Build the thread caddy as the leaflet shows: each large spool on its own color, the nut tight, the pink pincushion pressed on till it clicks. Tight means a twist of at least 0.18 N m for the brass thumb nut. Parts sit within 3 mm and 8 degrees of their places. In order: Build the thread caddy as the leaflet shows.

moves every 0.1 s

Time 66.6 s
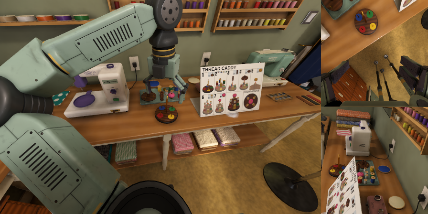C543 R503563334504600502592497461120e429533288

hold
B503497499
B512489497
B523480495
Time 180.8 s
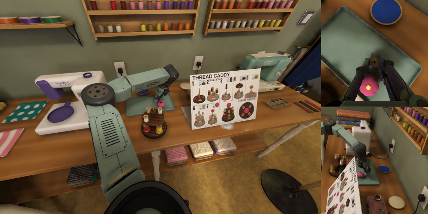C543 R491621402466590527562500578023e449559321

R500465497
R501465493500501500500
R504464482500502500500
R508462469500503500500
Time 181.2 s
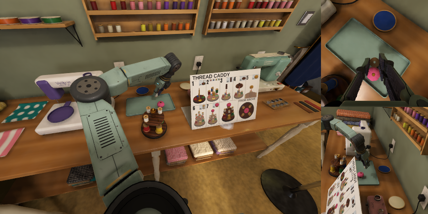C543 R492606399467590528564499577023e448551318

R509464458499504501500
R509468453499504500500
R509472449499503500500
R508474446499503500500
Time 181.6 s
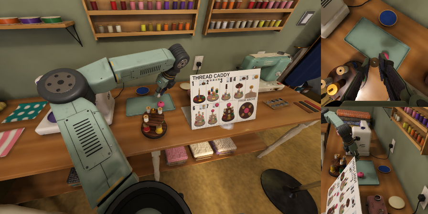C543 R497590376468590531569499573023e441541309

R506479445e486487479
R503484443498499500500e486490479
R500491442498496500500e487490479
R499498444499494500500e489492481
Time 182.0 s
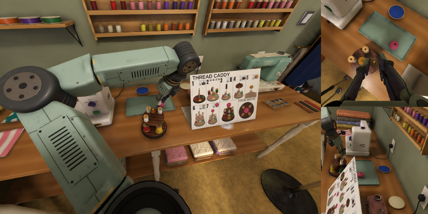C543 R498584351468590530567499574023e435536299

R498507454499494500500
R498515466498495500500
R498521481498496500500
R500522493
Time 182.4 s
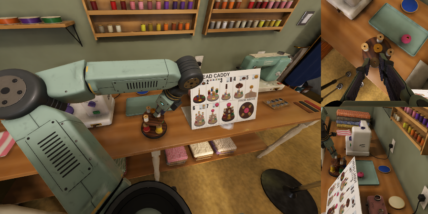C543 R497590339466590527562500578023e432535294

R501514499
hold
hold
hold
R499501501
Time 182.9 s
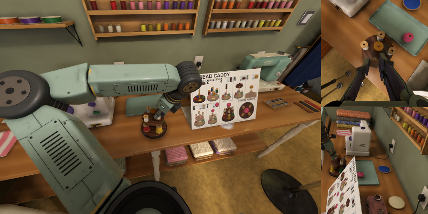C543 R497593339466590527562500578023e432536295

R499502502
R499504501
R500506500
R501510500
